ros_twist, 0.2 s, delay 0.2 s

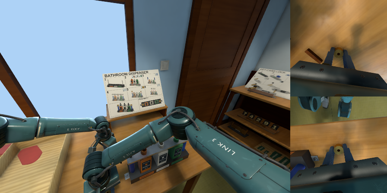R 305 124 12, 1 0 -100, -40 92 -1, 28. L 488 158 13, 0 -1 -100, 59 81 -1, 28. Base. Camera 120 -10 545, 88 -9 -46, -11 -99 0

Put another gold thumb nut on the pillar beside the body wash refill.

right_twist: {linear: {x: 0.001, y: -0.005, z: 0.169}, angular: {x: 0.00, y: 0.00, z: -0.02}}
right_gripper: {position: 0.000}
left_twist: {linear: {x: 0.000, y: 0.000, z: 0.000}, angular: {x: 0.00, y: 0.00, z: 0.00}}
left_gripper: {position: 0.001}
cmd_vel: {linear: {x: 0.000, y: 0.000}, angular: {z: 0.00}}
